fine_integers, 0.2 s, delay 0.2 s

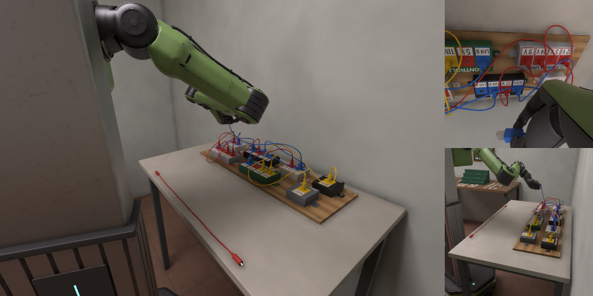R 335 -513 1060, -4 -100 -8, 49 5 -87, 1, tips 13 37 123, 17 61 126, 7 46 63, -10 38 59. Base. Camera -531 -230 1258, 91 -21 -36, -24 -97 -2
33478,-51273,106018,5720,20292,-18882,113,1266,3703,12315,1667,6082,12601,678,4550,6276,-958,3834,5869,0,0,0

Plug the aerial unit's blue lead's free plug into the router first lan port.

33492,-51218,101602,5731,20232,-18952,0,1953,6867,10770,2098,3048,11147,674,4476,6354,-955,3832,5877,10,0,3
